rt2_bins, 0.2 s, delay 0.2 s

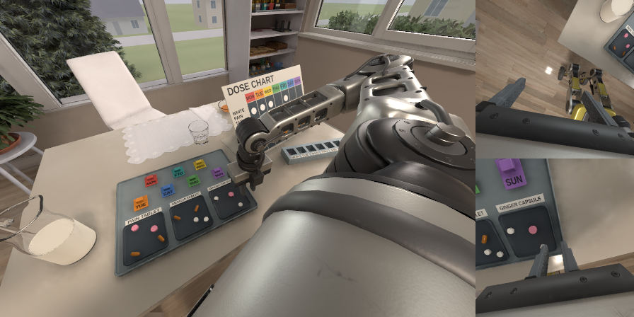R 254 -285 815, 1 -1 -100, -35 -94 0, 25. L 221 337 1107, 0 0 -100, 0 -100 0, 110. Base. Head -48 46. Camera 94 -60 1233, 47 -52 -72, -74 -67 0

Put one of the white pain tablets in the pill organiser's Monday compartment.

0 128 132 120 128 128 128 198 128 128 128 128 128 128 0 128 128 128 128 128
